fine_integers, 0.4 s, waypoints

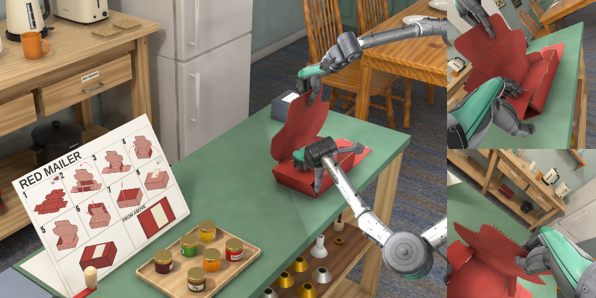R 658 -23 1046, 2 0 -100, 100 -6 2, 0, tips 15 37 124, 21 50 126, 4 51 125, -12 50 120, -27 50 109. L 550 122 899, 5 -20 -98, -64 74 -19, 74, tips 15 -3 124, 21 -91 125, 3 -93 126, -12 -91 121, -28 -91 109. Base. Camera 7 1441 1805, 47 -73 -50, -84 -55 1
65761,-2330,104559,22756,21440,262,0,1484,3737,12387,2082,5000,12551,419,5051,12488,-1193,4952,12026,-2733,4977,10857,55007,12233,89928,10683,-29130,3256,7412,1482,-265,12441,2098,-9102,12496,343,-9250,12592,-1208,-9143,12128,-2759,-9092,10862,0,0,0

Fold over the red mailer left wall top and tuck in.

65842,-2339,104349,22749,21464,227,63,1488,5547,11685,1971,3848,12033,451,4810,12417,-1144,4797,11965,-2659,4844,10800,56456,13261,89510,6188,-30380,2952,7491,1529,-339,12436,2093,-9153,12503,404,-9490,12601,-1224,-9143,12148,-2770,-9150,10837,-23,-2,3
